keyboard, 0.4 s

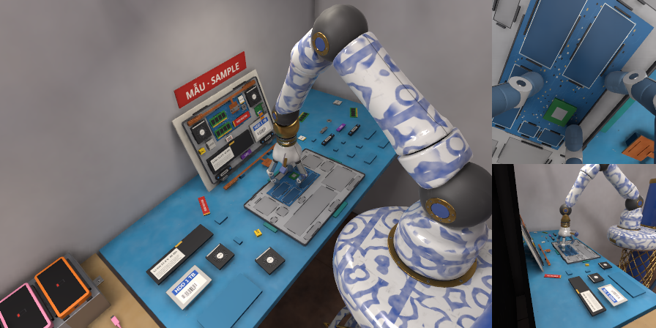R 51 746 746, 0 100 0, -73 0 68, 62, tips 0 -39 146, 34 20 147, -34 20 146. Base. Camera 775, -8 67 74, 99 12 0

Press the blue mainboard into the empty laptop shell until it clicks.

> f6 w1
